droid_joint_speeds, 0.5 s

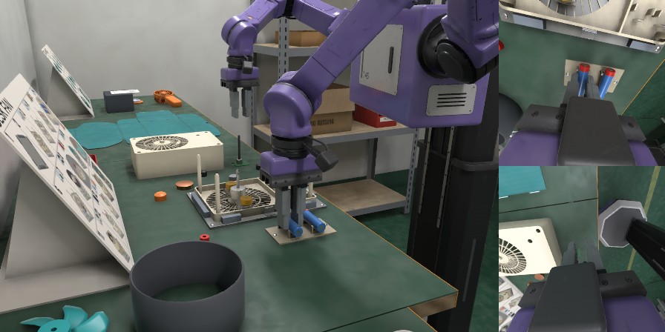R joints 130 51 49 121 82 85 -71, 428 -199 918, 0 0 -100, -97 -26 0, 22. L joints 145 39 8 121 -51 -48 -27, 420 301 829, 0 1 -100, -98 -20 0, 16. Torso joints 694. Base. Camera 606 964 1163, -16 -93 -32, -98 17 -1

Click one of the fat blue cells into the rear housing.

[0.00, 0.00, 0.00, -0.01, 0.00, 0.00, -0.01, 0.77, 0.11, -0.16, 0.19, 0.12, 0.18, -0.09, 0.20, 1.00, 0.000, 0.000, 0.000, 0.000]
